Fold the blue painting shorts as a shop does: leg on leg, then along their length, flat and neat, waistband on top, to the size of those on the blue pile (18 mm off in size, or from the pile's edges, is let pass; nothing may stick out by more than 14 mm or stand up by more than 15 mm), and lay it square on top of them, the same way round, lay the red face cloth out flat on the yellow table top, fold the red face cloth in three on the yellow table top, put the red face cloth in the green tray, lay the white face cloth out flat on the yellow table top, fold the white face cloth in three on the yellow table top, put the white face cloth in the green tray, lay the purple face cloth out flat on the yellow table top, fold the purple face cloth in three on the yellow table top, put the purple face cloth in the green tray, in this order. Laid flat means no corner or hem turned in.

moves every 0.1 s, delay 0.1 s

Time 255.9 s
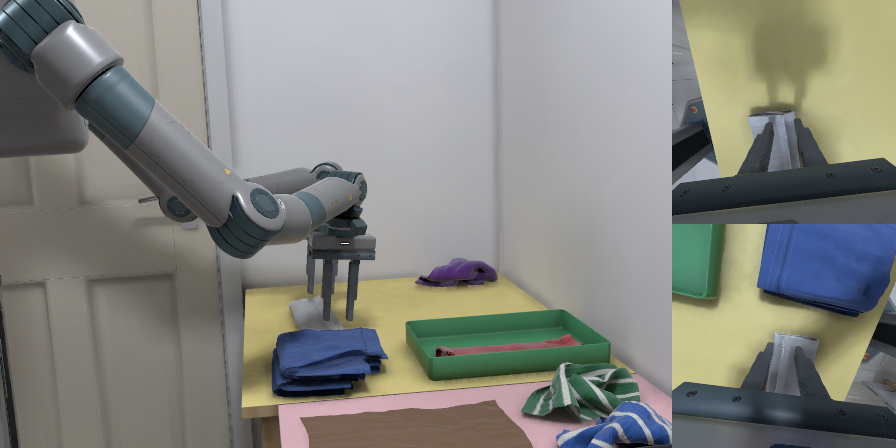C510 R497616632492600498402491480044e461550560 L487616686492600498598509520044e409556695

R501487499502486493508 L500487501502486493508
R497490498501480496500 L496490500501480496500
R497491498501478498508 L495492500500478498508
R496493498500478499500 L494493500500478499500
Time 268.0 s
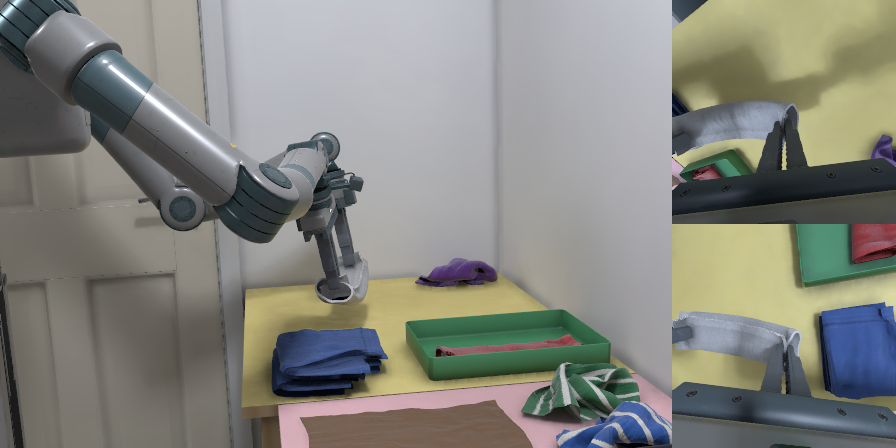C510 R497598628516597517483520403006e470540535 L507598677518597485521511597006e415560677

B542523442
B548526434
B552527428
B554528424
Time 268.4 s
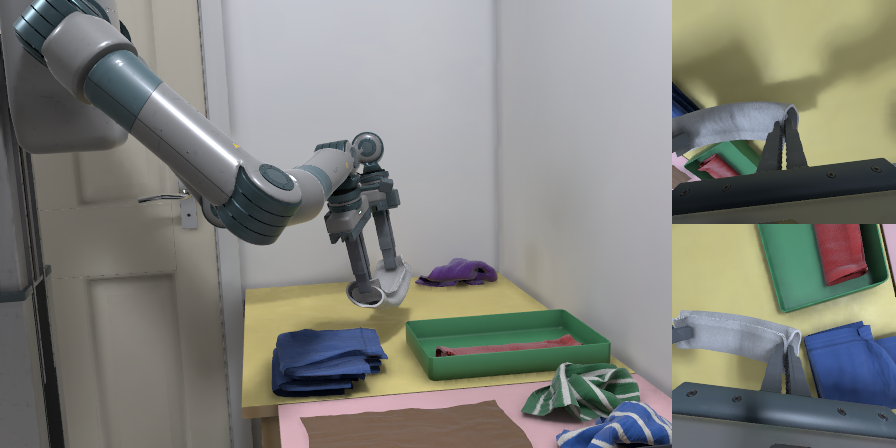C510 R514599619519597514468520407006e470540530 L531599665515597482537511592006e440560679

B555528423
B555528424
B552527428
B547525434
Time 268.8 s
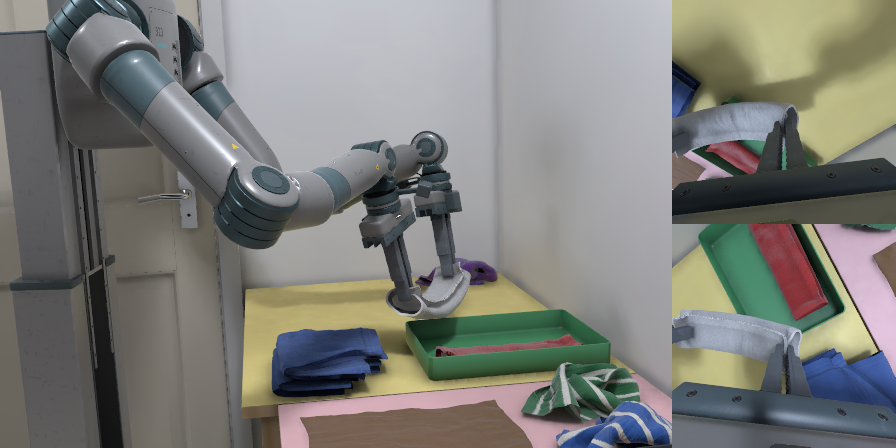C510 R532599600522597510448520417006e469540523 L560599641511597479557511582006e474560676

B541522442
B535519451
B527515462
B518510474
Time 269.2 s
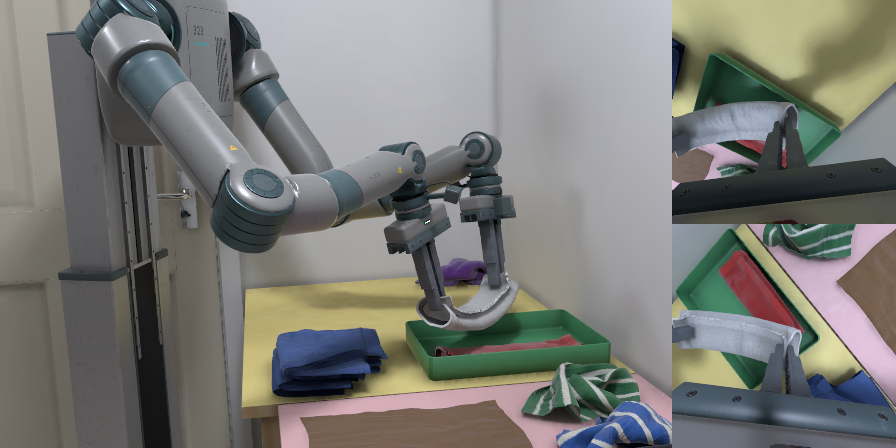C510 R543599583523597506434520428006e468540519 L578599619507597478570511570006e499560668

B508505487
hold
hold
hold
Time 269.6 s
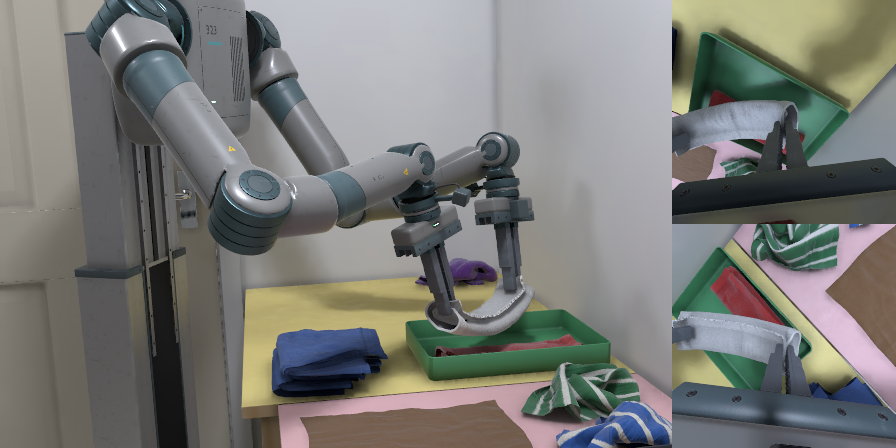C510 R545599578523597505430520431006e467540517 L582599612506597478574511567006e505560665

hold
hold
hold
R499499501
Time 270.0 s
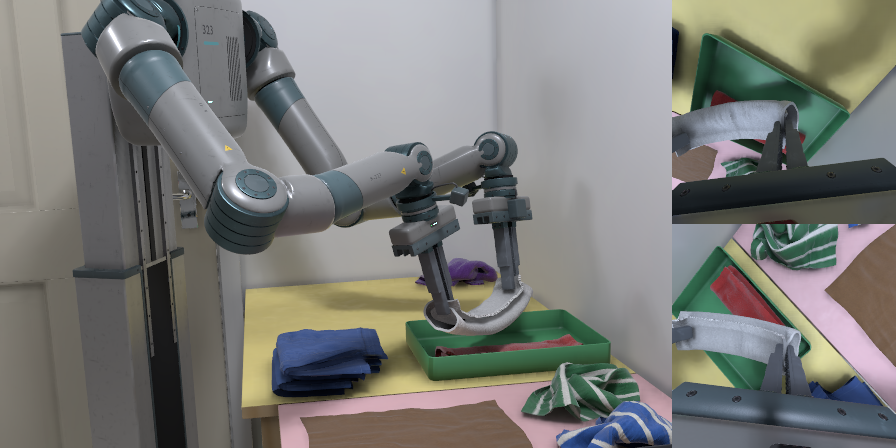C510 R545599578523597504430520431006e467540517 L581599612506597477573511567006e505560665

hold
hold
hold
hold
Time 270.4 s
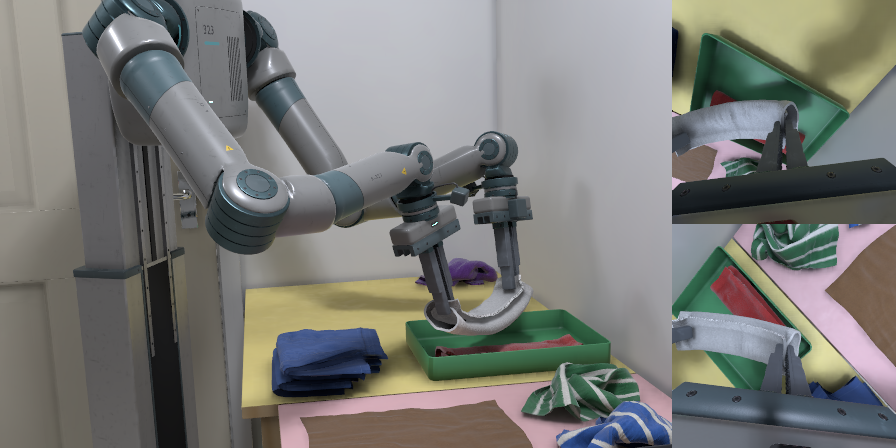C510 R545599578523597504430520431006e467540517 L581599612506597477573511567006e506560665

R498499507500503501500 L501499502500503499500
R497499515501506501500 L503499504501506498500
R496499526501511502500 L506499506502510497500
R496499533502514503500 L508499507503513496500
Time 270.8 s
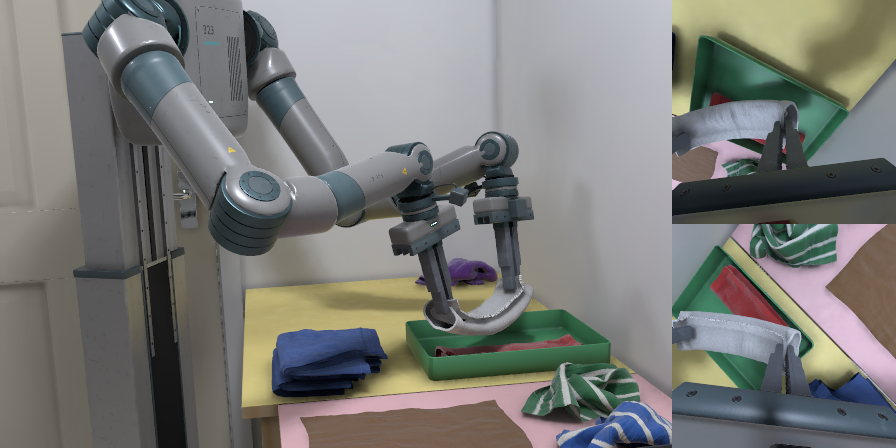C510 R545599580522597504427520434006e468540519 L582599612506597478576510564006e506560665

R496500535502516503500 L510500507503515495500
R495501535502517504500 L511500506503516495500
R495501533502517504500 L511501505503517495500
R496501531502517504500 L511501505503517495500
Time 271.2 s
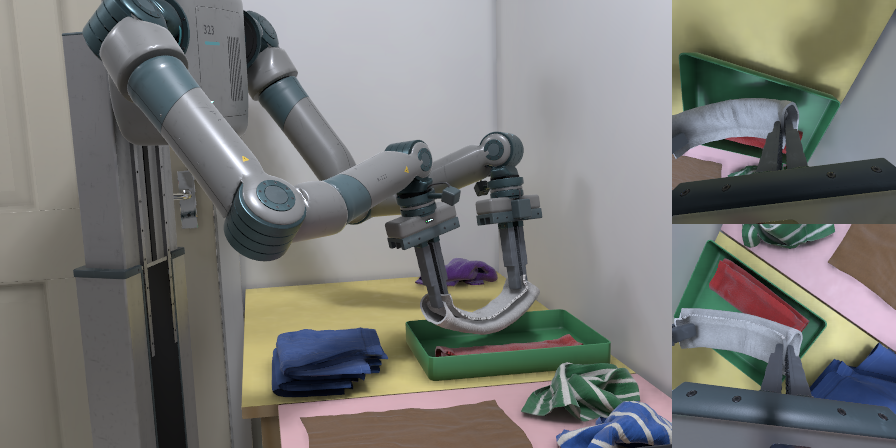C510 R544599592519598503416518449006e472545528 L586599614508598480587503550006e510559669

R498501528502517503500 L512501504503517494500
R498502525502517503500 L512502503503516494500
R499503522502517503500 L512503503503516495500
R500505520502516503500 L513504502503515495500
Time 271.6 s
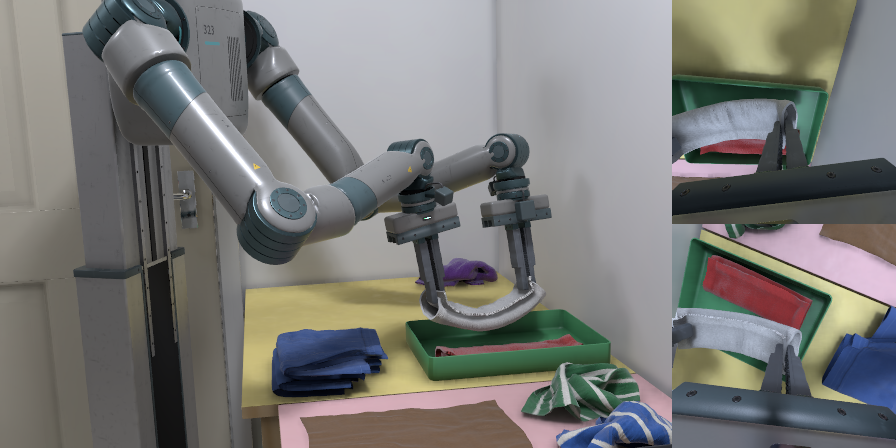C510 R544600601516599502407516467006e475548538 L590600615510598482595496532006e514557672

R504509519502514503500 L515508501502513497500
R508514517501512503500 L516514499501511498500
R510521515501510503500 L514521497501510499500
R510525512500509502500 L512524497500509499500
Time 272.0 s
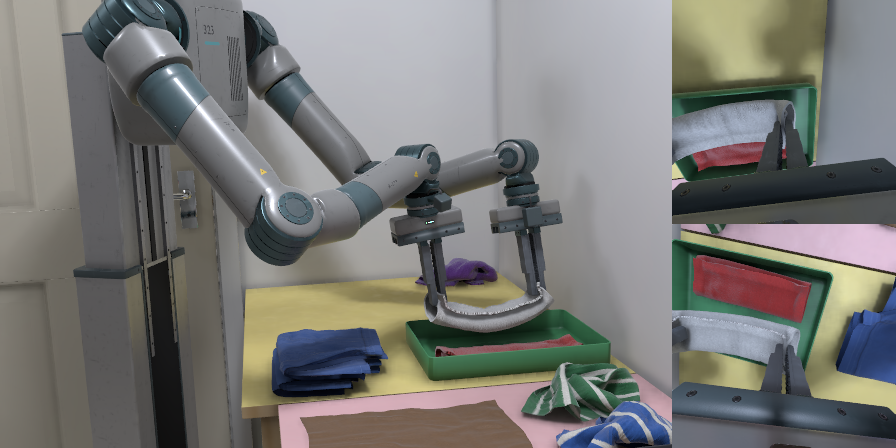C510 R546604607512599501402512483006e477551546 L595604615511598483598492517006e518554674

R506527507500506501500 L507526498500507499500
R502527503 L502527499
R500528500 L499527500
R499528500500501500500 L498527500
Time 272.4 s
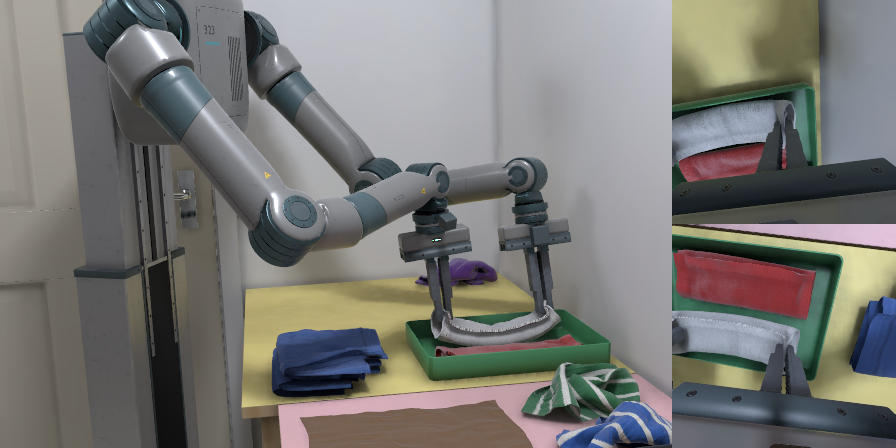C510 R548613609510599501401510489006e478553552 L598613614510598482599492510006e520552673

R499524500 L499524500
R499519500 L499520500
R499512500 L499512500
R499505500
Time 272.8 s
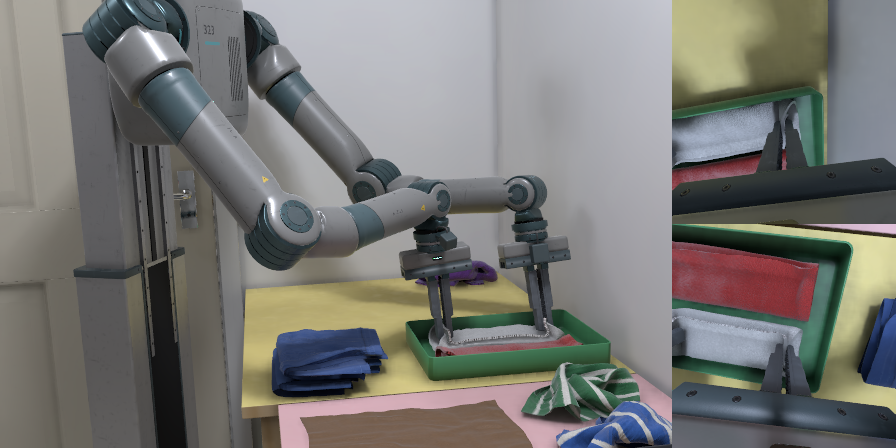C510 R548621609510599501401510490006e476555554 L598621614510598482599492510006e519553673

hold
hold
hold
R499499499500500500508 L500499500500500500507
R498498499501500499516 L500498500501499500516
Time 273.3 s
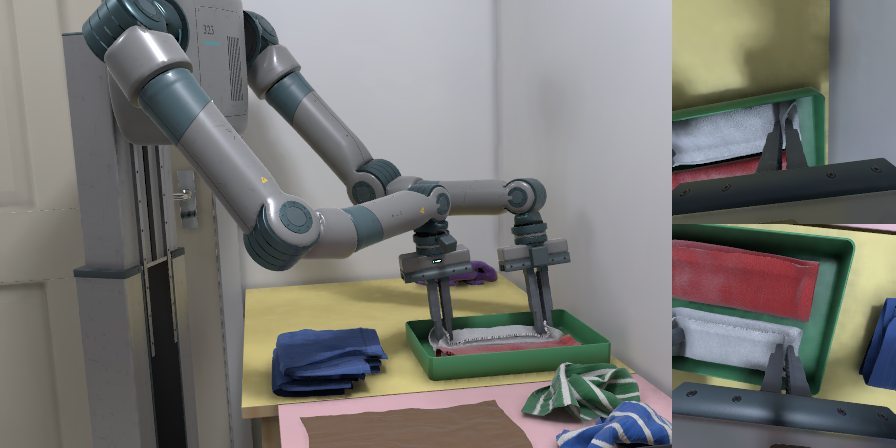C510 R548622609510599501401510490006e476555554 L598622614510598482599491510006e519553673

R496497499 L501496500
R495497499 L502496500
R493496500 L505495500500500500500
R492496499 L507495501
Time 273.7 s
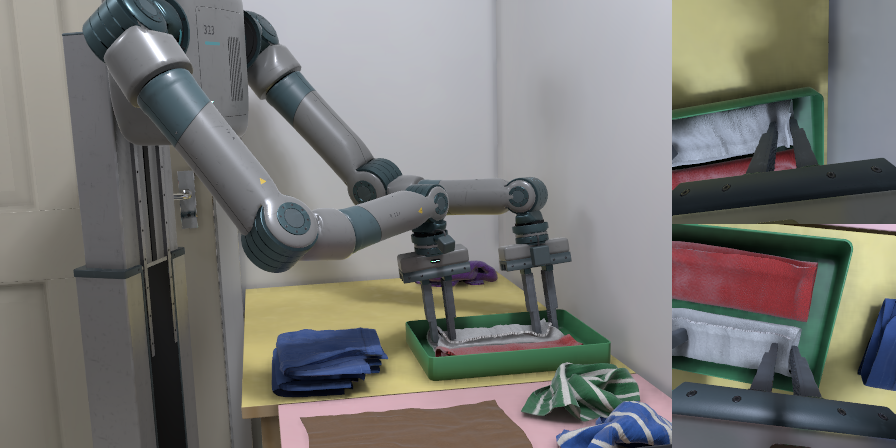C510 R547622609511599501401511490022e475555553 L598622614510598483599491511022e519552672

R490495499 L509494501
R490494499500500500503 L509494502500500500503
R490491499 L507491501
R492487499500500500506 L506486501500500499505
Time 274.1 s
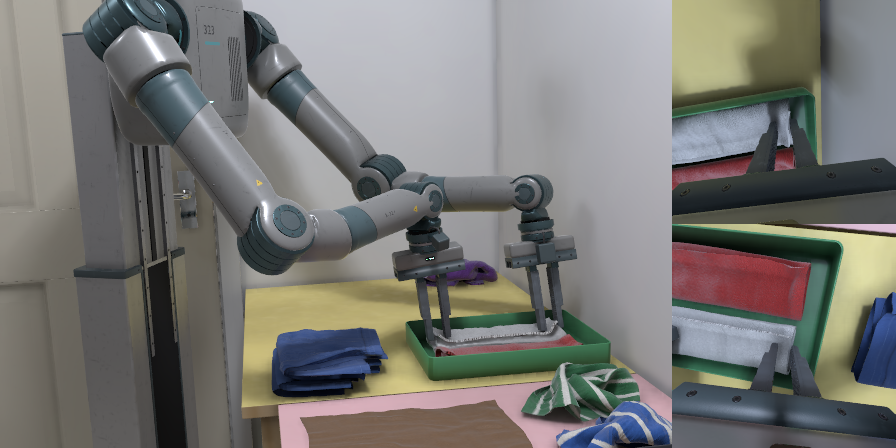C510 R545620609511599502401511490024e473556552 L601620615510598483599492510024e522550671

R494480500 L503479501
R497474500500500501520 L501474501500500500520
R501469500 L497468500
R505466500499500500530 L493466499500500500530
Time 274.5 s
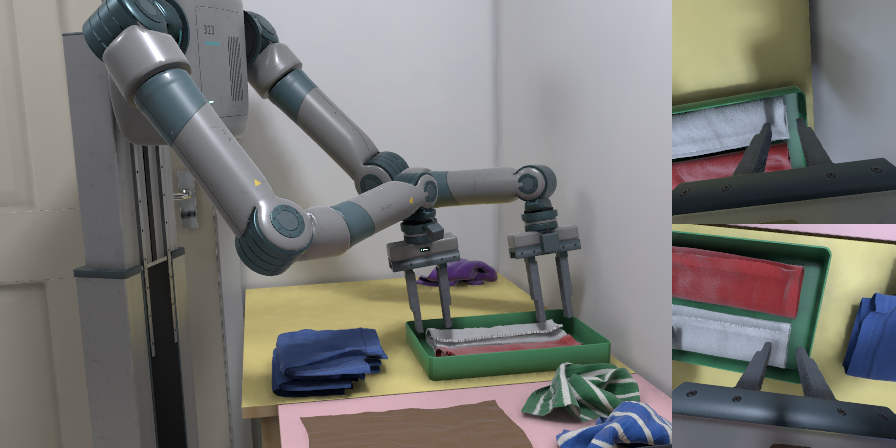C510 R543615609511599502401511490050e473555550 L603615615511598483599491510050e523549672

R509465501 L489466499
R511468502500500500521 L486469499500500500522
R511475502 L487475499
R510482502 L489482499
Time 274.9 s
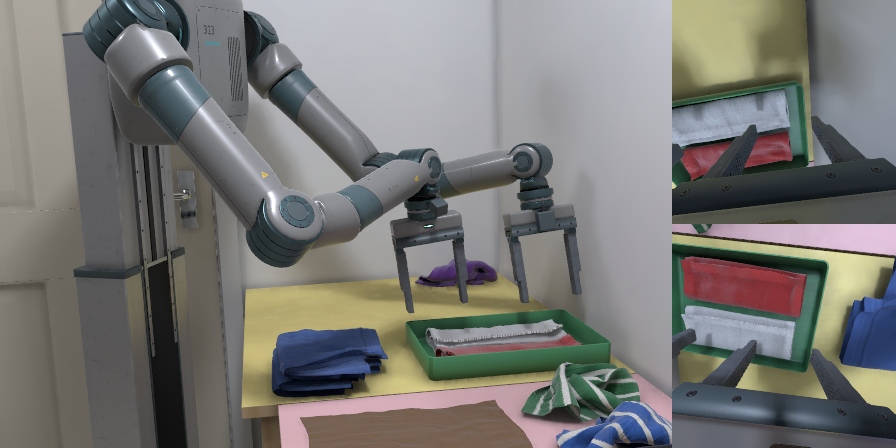C510 R545604609511599501401511490099e478552550 L600604614511598483599491511100e523550673

R506490501 L492490499
hold
L497498500
hold
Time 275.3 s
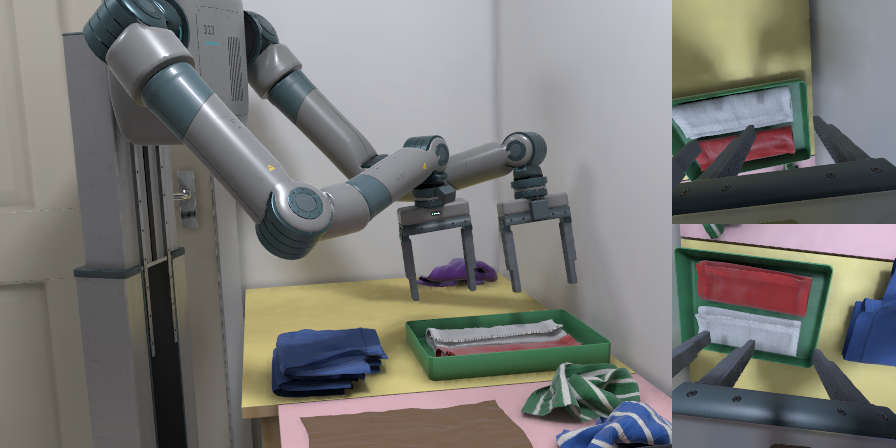C510 R548599609511599501401511490099e481550551 L598599614511598483599491511100e522551674

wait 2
B499499503
B495496512
B490491524
B485485537
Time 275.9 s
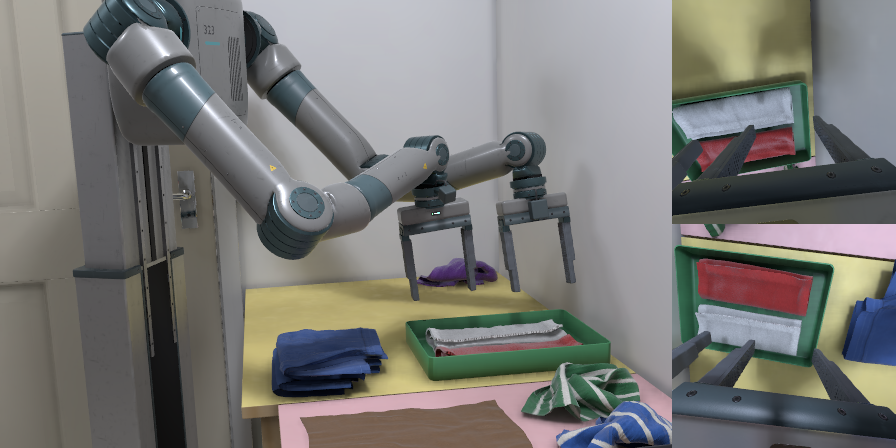C510 R548600611510599502401511489099e481550551 L597600616510598483599491512100e520551675

L497497500 B481481548
B477477558
B474474566
B472471572
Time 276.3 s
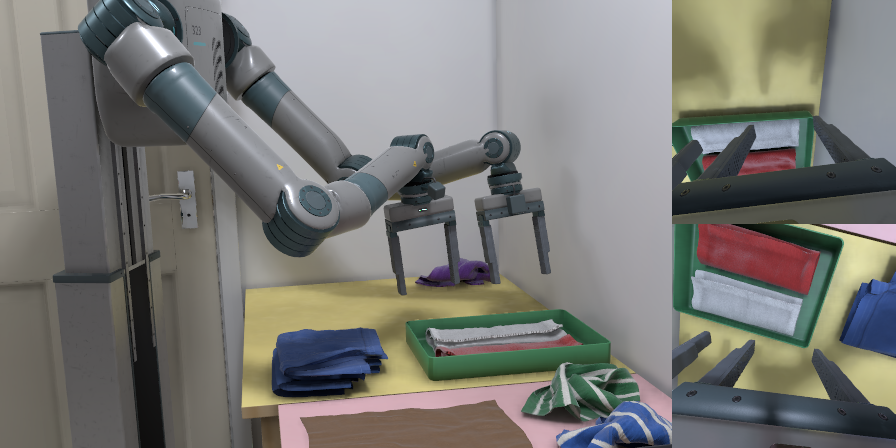C510 R541599624510599503404511476099e483550556 L589599636513598485596491525100e505551684

B471470575
B470469577
B470470577
B471471574
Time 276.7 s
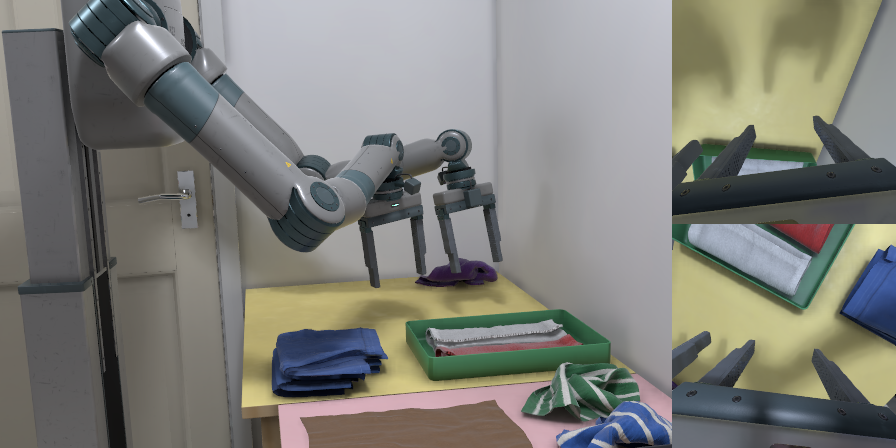C510 R527599643509599505411511455099e486550564 L571599666516598488588491546100e479551694

B474473568
B477476561
B480480552
B483484541
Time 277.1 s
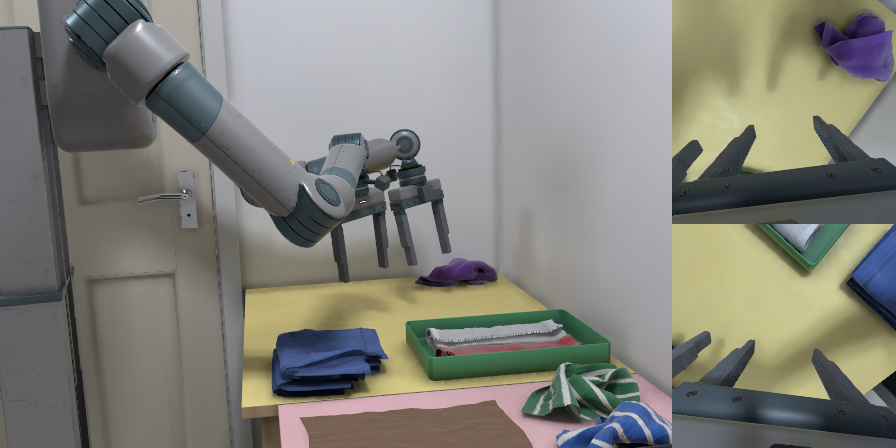C510 R510599658508599507423511438099e486550572 L549599689518598491577491563100e453551698

B488489529
B494494517
hold
hold
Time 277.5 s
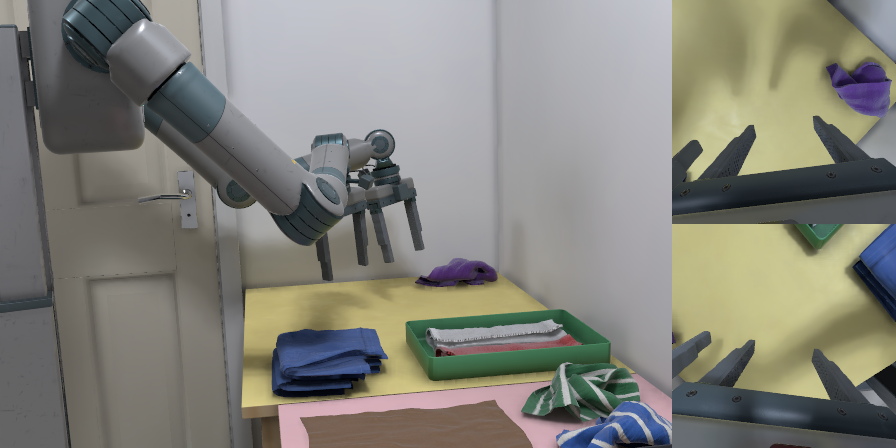C510 R502599663508599508429511431099e486549576 L537599698519598493571491570100e441551697

hold
hold
hold
hold
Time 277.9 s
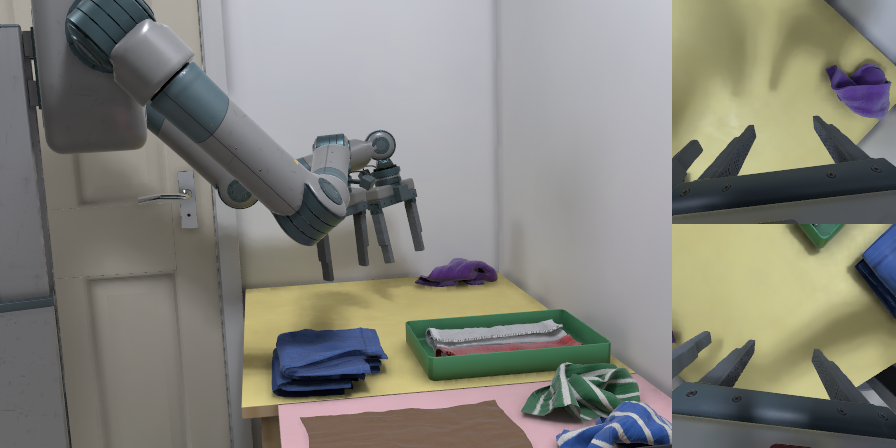C510 R502599664507599508429511431099e486550576 L538600699519598493571491570100e441551698

hold
hold
hold
hold
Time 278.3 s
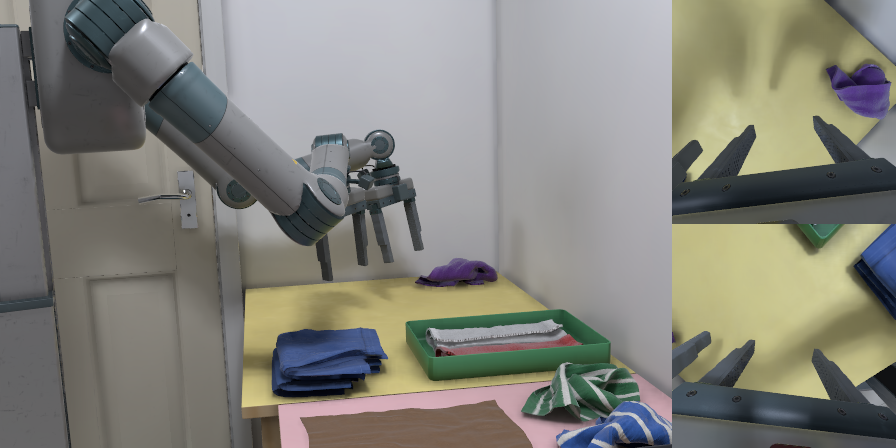C510 R502599663507599508429511431099e486550576 L537599698519598493571491570100e441551698

hold
R499499498502502500500 L498499504500497498497
R500499496503504501497 L498499509500494497493
R501499493506507502500 L498499516499489495500
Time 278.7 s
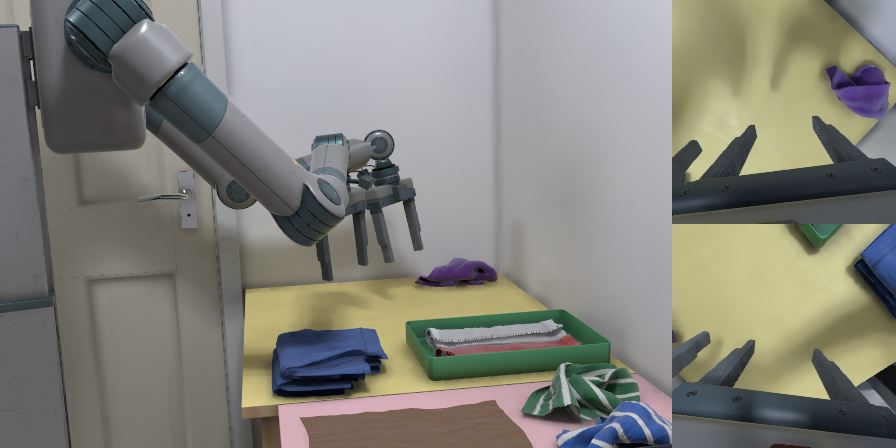C510 R502599663507599509428511432099e486550576 L537599699520598493569491571093e441551698

R502499491507509503500 L498499520499485493496
R503499489509510503500 L498500523498483492500
R503499488509511504500 L498501523498482491496
R504499487509511503496 L499501523498482491500
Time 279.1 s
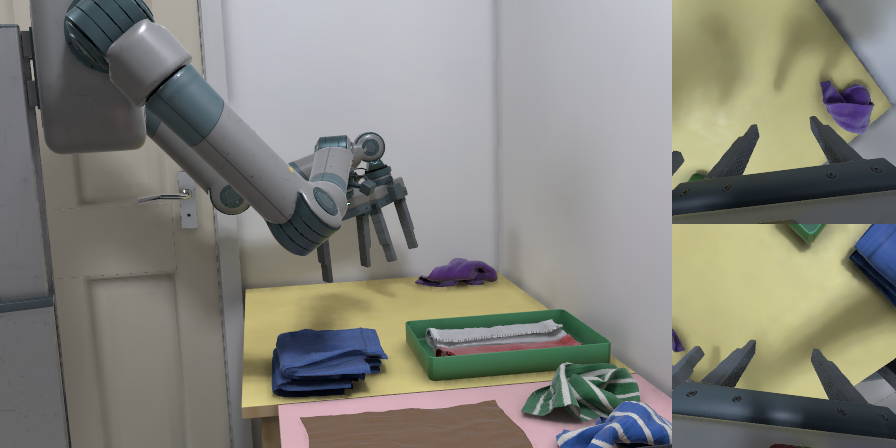C510 R503599660506599516421514440096e484552569 L537600706528596495556488582085e436554699

R504499487509511504494 L499502523499482491495
R505500486509511503500 L499502523499482491500
R505499486510511503495 L499504522499482491495
R506500485510510502500 L500504521498482491500
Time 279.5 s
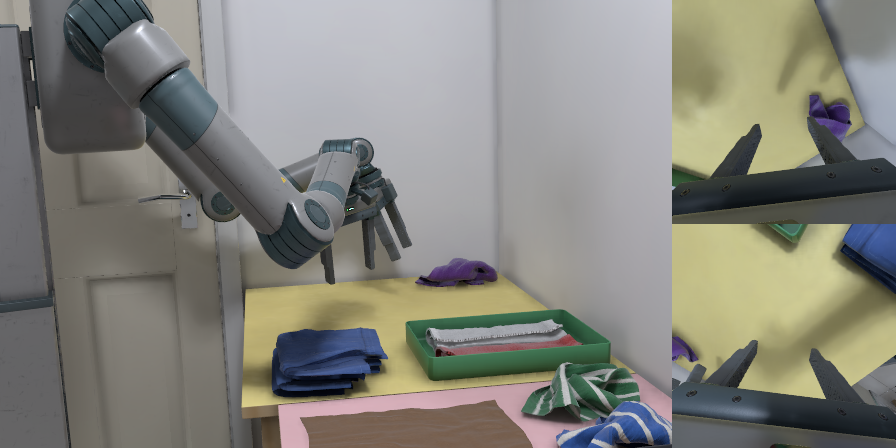C510 R504599656505596526413517453085e481556560 L537601714538592500536485592075e430558698

R507500484512509500496 L501506521496483490495
R509502482512509499500 L503508521495483490500
R511503479513509498495 L504512521495484489494
R512503479513509498500 L507515520495484489500
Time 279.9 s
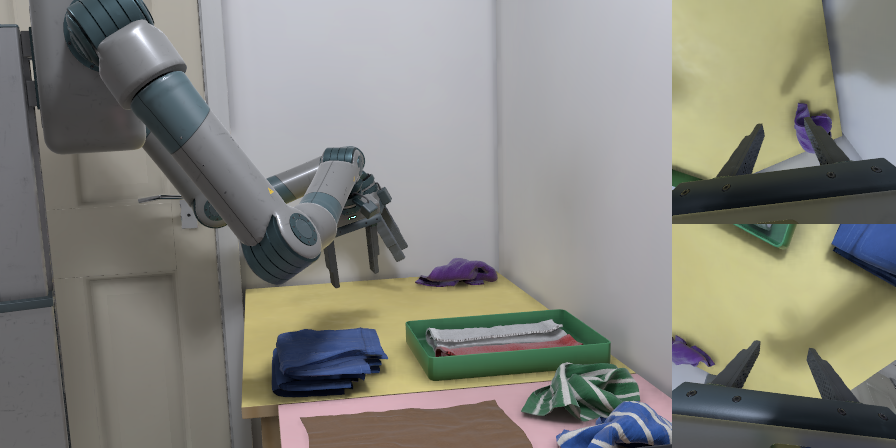C510 R507600651508592538409522465076e476559549 L538603721548588505515487598064e426562697

R512504478513509497496 L508517520495484489495
R511504480513509497500 L510519519495484489500
R509503483513509497497 L511520517495484489496
R507502487512508498500 L512521515496486490500
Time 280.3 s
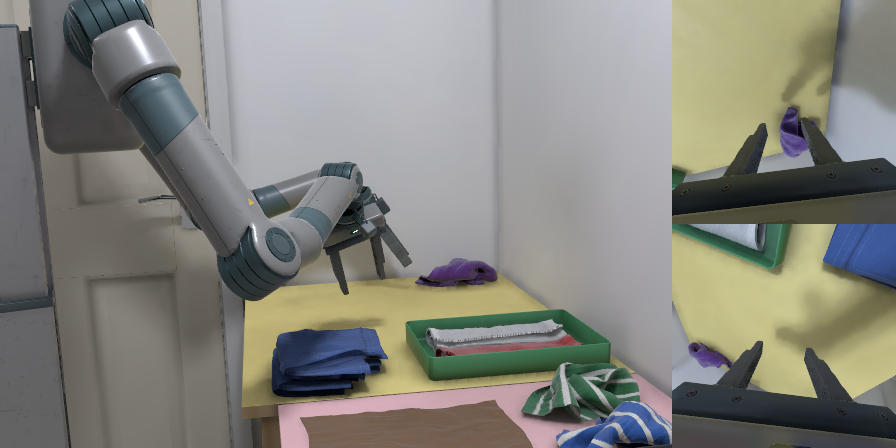C510 R511601644515585550407529479069e468562535 L542609728557582509495493600055e423564694

R504500491510507498500 L513522513497489492497
R502500493507505498500 L515524510499493495500
R501499495505503498500 L517525508
R500500497503502499500 L517522506
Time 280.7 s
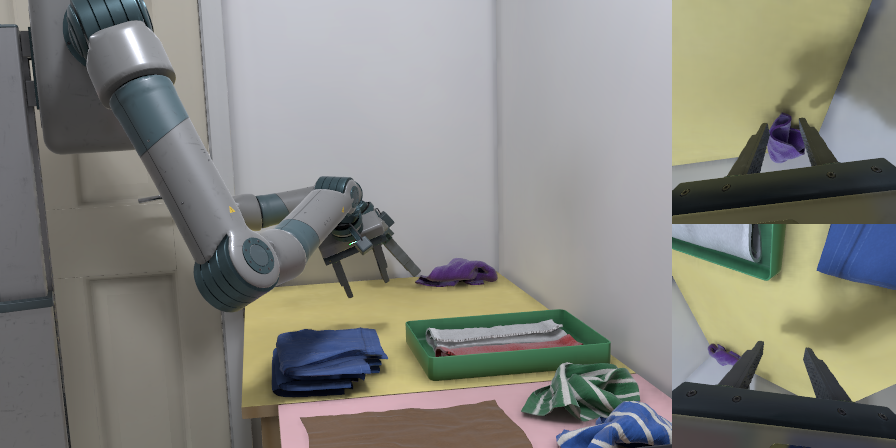C510 R513602640521579558406533490069e461564527 L547618732562577513483498598052e425564692

R499499498502501499500 L513518505
R499499499 L508510502
L503504501500500500497
hold
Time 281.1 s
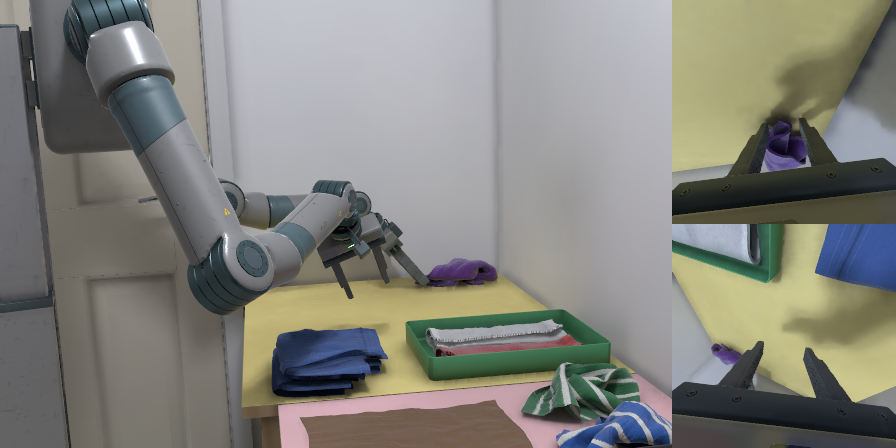C510 R513602640523577559406534492069e459564525 L551624733562577514482497598052e430560693

hold
hold
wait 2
L498499500500500499481
hold
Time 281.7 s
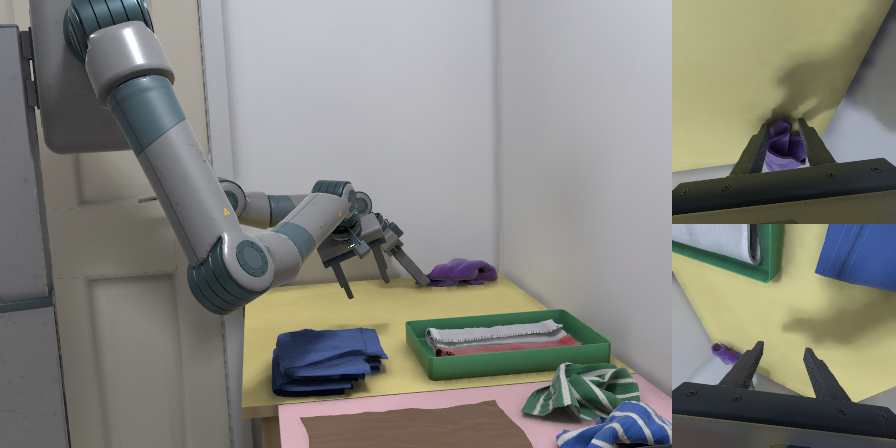C510 R513602640523577559406534492069e459564525 L552624733563577513482497598049e431560693

hold
L499499500500500500500
L500499500500500500490
L500499500500500500490
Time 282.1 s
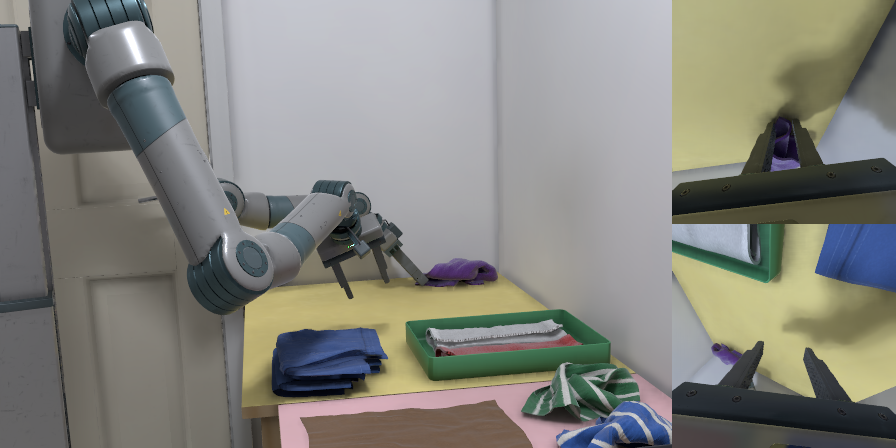C510 R513602640523577559406534492069e459564525 L551624733563577513482497598020e430560693

L499498500500500500493
hold
hold
L499499500
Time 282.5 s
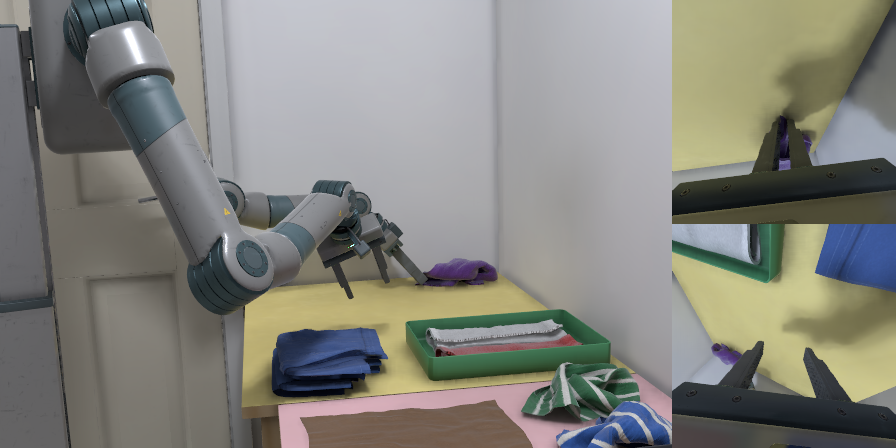C510 R513602640523577559406534492069e459564525 L551624733563577513482497598013e430560693

L499499500500500500493
L499499500500500500493
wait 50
L497494495501502500500
L494488490502504500500
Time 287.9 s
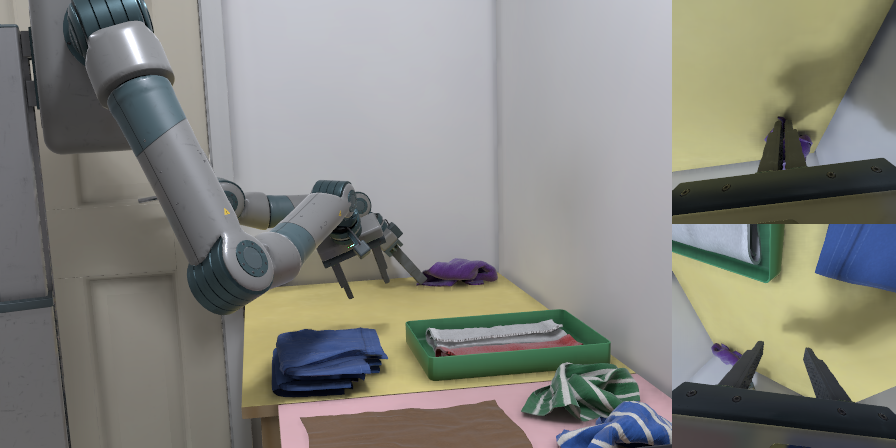C510 R513602640523577559406534492069e459564525 L551624733563577513482497598005e430560693

L490480483504507501500
L487474478506509501500
L486470475507510501500
L485468474508511501500
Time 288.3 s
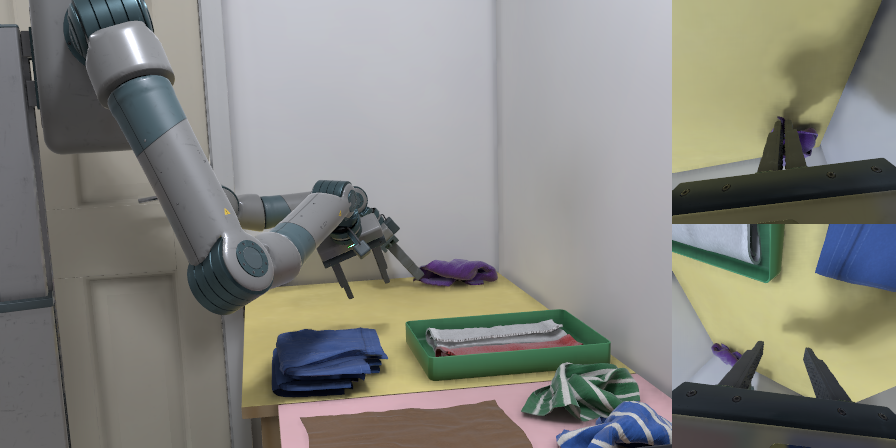C510 R513602640523577559406534492069e459564525 L549618729563577512489493599005e426563691

L486467475509512501500e485509494
L486468475509514502500e486507497
L487468475510515502500
L486468474511515501500
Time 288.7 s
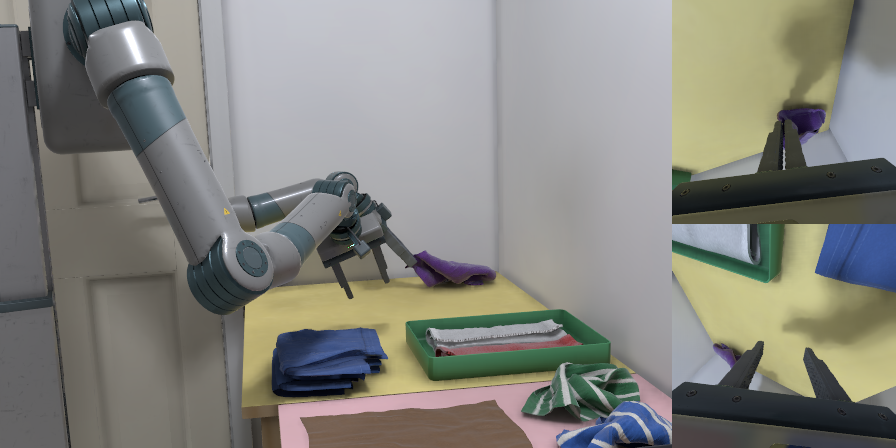C510 R513602640523577559406534492069e459564525 L544608721564576512502483599005e419567689

L486467474512516501500
L486467474512516501500
L487466475512516501500
L487467475511515501500
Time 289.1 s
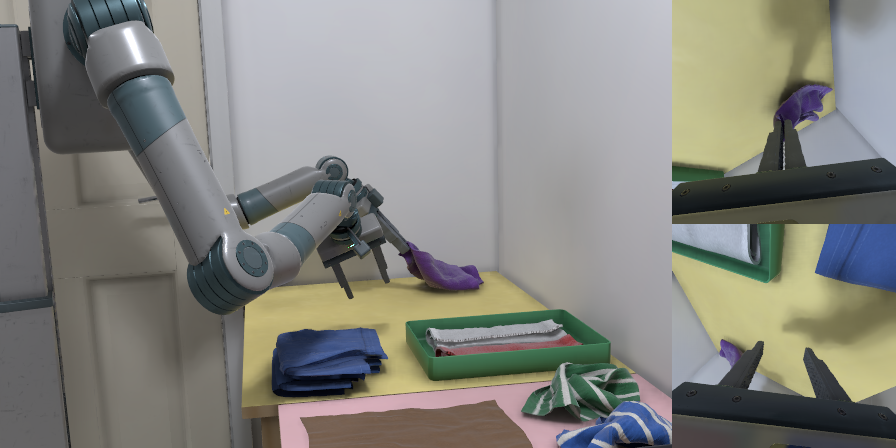C510 R513602640523577559406534491069e459564525 L539597712565575511520470593004e415569690

L488467476511515501500
L488467477512516501500
L490467478512516501500
L491467479512516501500
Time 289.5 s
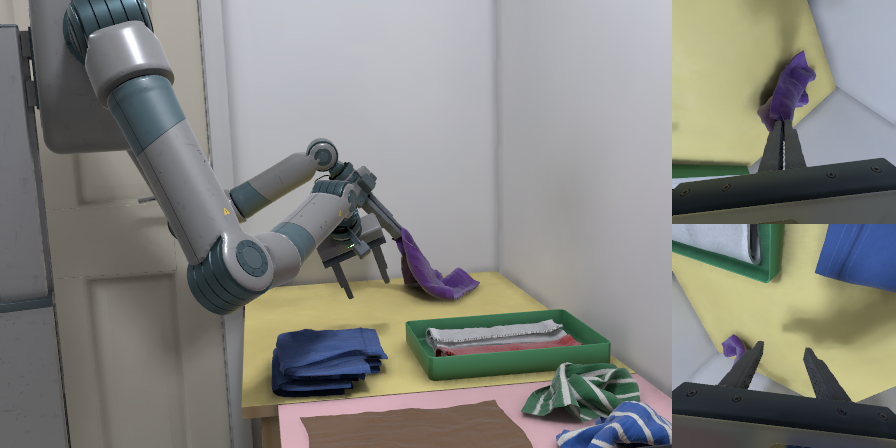C510 R513602640523577559406534492069e459564525 L535586704566575510536458583004e412569694

L493468480512515501500
L495468481512515501500
L496468483512515501500
L496468484513515501500e512491513
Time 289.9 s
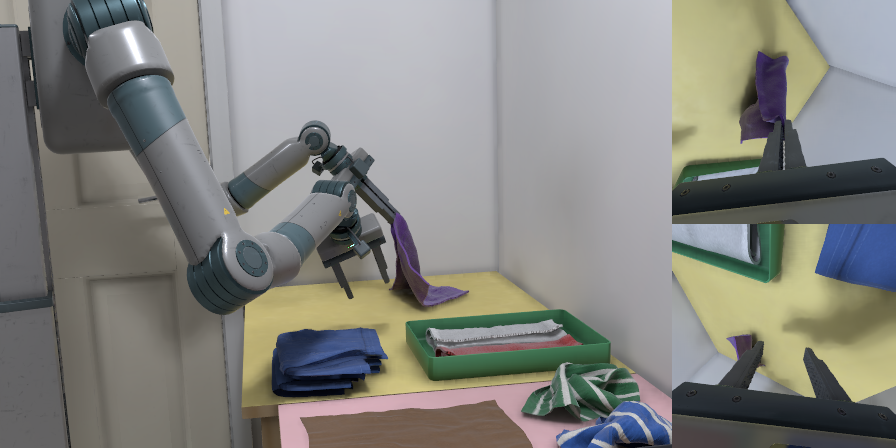C510 R513602640523577559406534492069e459564525 L533575697567574508550447568004e414567699

L496468484513515500500
L496468484513515500500
L496468485513515500500
L496469485513515501500
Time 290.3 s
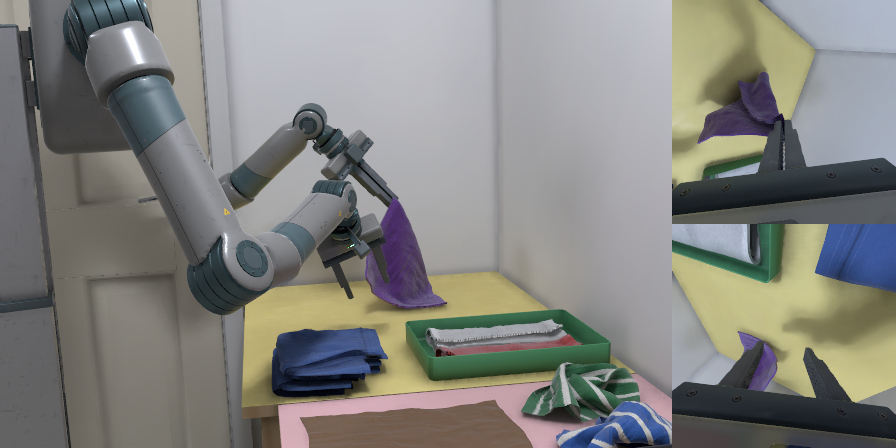C510 R513602640523577559406534492069e459564525 L531565692568573508560438550004e418564703

L497469486512515500500
L498469486512515500500
L498469487512514500500
L498469488513514500500
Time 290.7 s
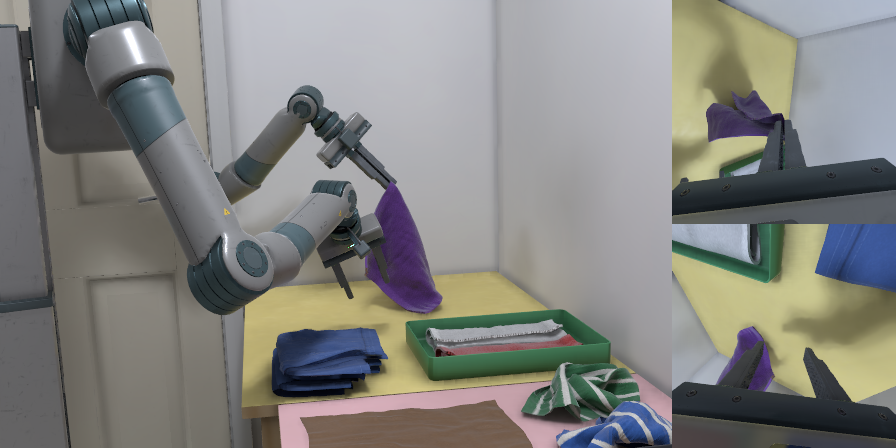C510 R513602640523577559406534492069e459564525 L531555687569572507567432529004e423559709

L499474490511512501500
L499480493508510501500
L499487496505506500500
hold
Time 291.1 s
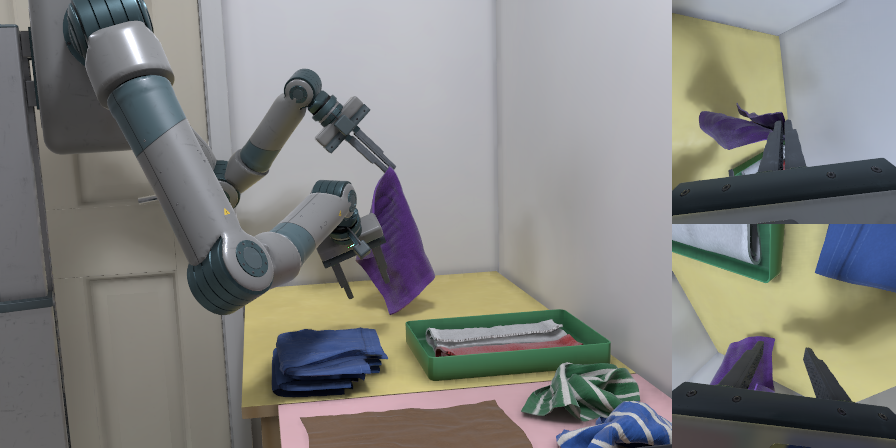C510 R513602640523577559406534492069e459564525 L530546683570571506570430510004e429553713

L499497499
hold
hold
hold
